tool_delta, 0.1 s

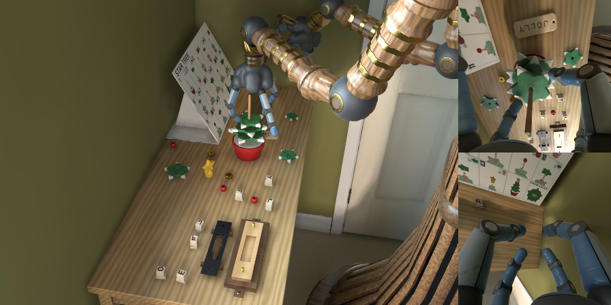R 195 811 1669, -46 78 44, 69 -1 73, 51, tips 0 -35 179, 35 0 179, 0 35 179, -35 0 179. L 71 872 1358, 0 100 1, 90 0 43, 76, tips 0 47 179, 146 0 158, 0 -48 179, -146 0 157. Base. Camera 1034, 0 60 80, 100 0 0

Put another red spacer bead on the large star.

R498497486500500500501t500499500i500500499m500500500r500500500 L501500457500500500490t500497500i500500500m500504500r500500500 B500500500
